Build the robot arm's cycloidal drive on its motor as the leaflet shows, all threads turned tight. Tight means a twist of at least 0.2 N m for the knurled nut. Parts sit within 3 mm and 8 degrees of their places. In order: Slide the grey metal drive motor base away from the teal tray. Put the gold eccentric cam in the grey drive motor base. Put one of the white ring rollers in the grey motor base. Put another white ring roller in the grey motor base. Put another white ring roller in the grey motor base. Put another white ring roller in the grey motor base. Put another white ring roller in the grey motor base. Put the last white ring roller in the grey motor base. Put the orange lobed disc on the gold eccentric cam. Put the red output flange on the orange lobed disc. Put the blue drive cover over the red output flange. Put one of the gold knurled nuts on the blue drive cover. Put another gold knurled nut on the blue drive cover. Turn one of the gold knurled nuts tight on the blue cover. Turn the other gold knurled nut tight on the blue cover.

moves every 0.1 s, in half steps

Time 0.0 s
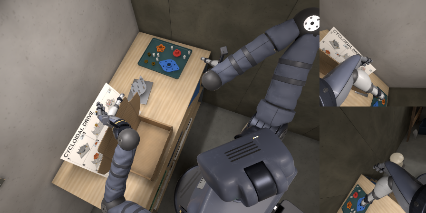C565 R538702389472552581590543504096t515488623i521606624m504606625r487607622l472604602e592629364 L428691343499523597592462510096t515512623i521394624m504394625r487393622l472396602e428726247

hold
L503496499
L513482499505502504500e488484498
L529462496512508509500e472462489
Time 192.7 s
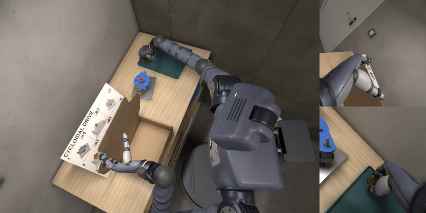C565 R445795463496600501402496521011t515529625i515565626m506543574r490540566l479539559e533749411 L435688296449505586582473550096t515512623i521394624m504394625r487393622l472396602e477747227

Rt501513496i502487496m500500497r500500497l501500497
Rt501514496i502487496
Rt501515496i502486496m500500497r500500497
Rm500500497r500500497l501501498
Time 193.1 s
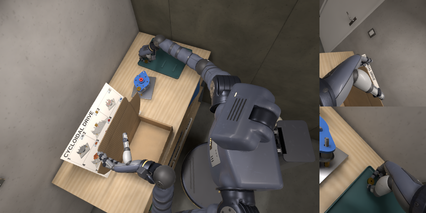C565 R445795463497600501402496521009t515530624i515564625m507544570r490540563l479539556e533749411 L435688296449505586582473550096t515512623i521394624m504394625r487393622l472396602e477747227

R500500500m500500497l501500498
Rm500500497r500500497l500500498
Rm500500497r500500497l500500498
R499496498
R500478496m500500497r500501497l500501498
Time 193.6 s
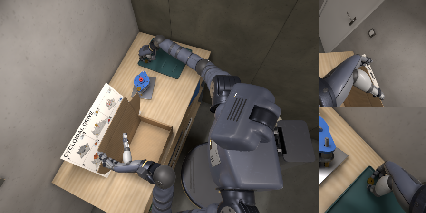C565 R445795463497600501402496521009t515530624i515564625m507544566r491540559l479540553e533749411 L435688296449505586582473550096t515512623i521394624m504394625r487393622l472396602e477747227

R500454488
R500436468
R502428446500498500500m500501498r499501499l500501499
R501428436
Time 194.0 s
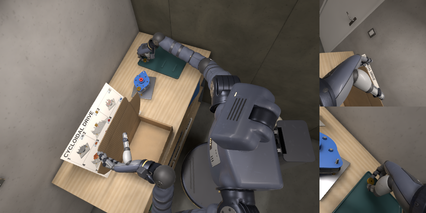C565 R445783456496600501402496521009t515530624i515564625m507544564r490541557l479541552e537748412 L435688296449505586582473550096t515512623i521394624m504394625r487393622l472396602e477747227

R500432429
R500438425r500502499l500501499
R500446425
R501462427
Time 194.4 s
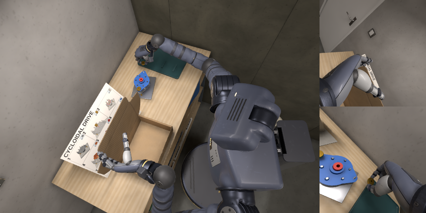C565 R445770443496600501402496521010t515530624i515564625m507545563r490542556l478542551e541749412 L435688296449505586582473550096t515512623i521394624m504394625r487393622l472396602e477747227

R501480431
R499500453
R500512475
R500514491
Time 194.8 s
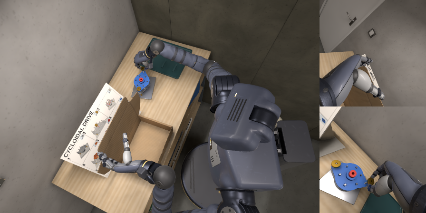C565 R445767431496600501402496521010t515530624i515564625m507545563r490543556l478542551e542751410 L435688296449505586582473550096t515512623i521394624m504394625r487393622l472396602e477747227

hold
hold
hold
hold
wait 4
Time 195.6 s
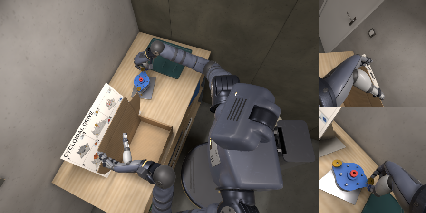C565 R445769430496600501402496521010t515530624i515564625m507545563r490543556l478542551e542751410 L435688296449505586582473550096t515512623i521394624m504394625r487393622l472396602e477747227

R501500497501498502500
R501502497504498503500
R501506497
R501506497503500501500
